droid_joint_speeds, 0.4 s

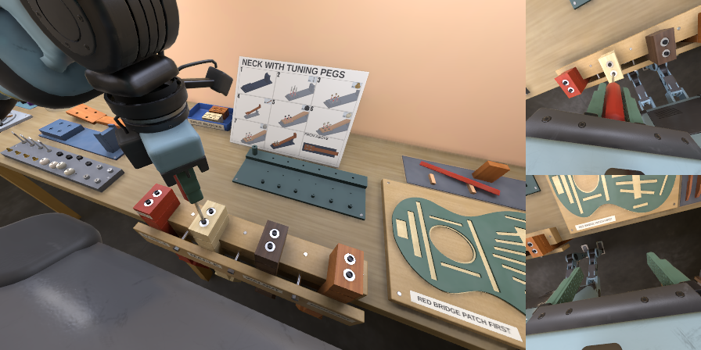R joints 40 114 23 126 131 -102 43, 291 -365 303, 0 0 -100, 0 -100 0, 110. L joints 132 50 -73 135 118 -103 -126, 320 194 219, 0 1 -100, -58 -82 -1, 26. Torso joints 405. Base. Head 20 48. Camera 188 27 448, 63 23 -74, 34 -94 0

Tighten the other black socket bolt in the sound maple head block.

[0.00, 0.00, 0.00, 0.01, -0.01, 0.00, 0.00, 0.00, 0.21, 0.04, -0.24, 0.00, 0.03, 0.12, 1.93, 1.00, 0.002, 0.000, 0.000, 0.000, 0.00, 0.00]
